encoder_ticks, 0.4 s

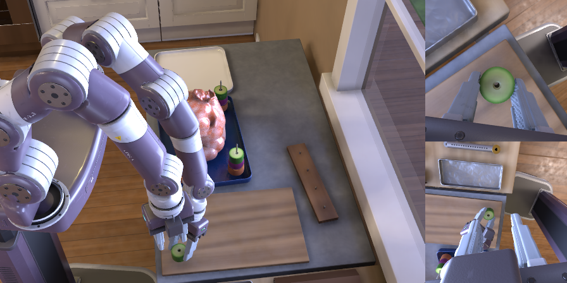R joints 3 1 37 118 0 24 60, 335 -204 1134, 0 0 -100, -89 -45 0, 40. L joints -31 61 49 58 61 25 27, 330 -69 851, -20 -31 -93, -82 57 -1, 42. Torso joints 904. Base. Camera 465 -837 2195, -4 65 -76, 100 7 0
2082,2063,2464,3388,2049,2322,2733,40,1696,2741,2611,2704,2744,2335,2359,42,904,0,0,2048

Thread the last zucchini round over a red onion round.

2082,2062,2464,3388,2049,2322,2734,40,1750,2445,2759,2898,2785,2323,2254,40,904,0,0,2048
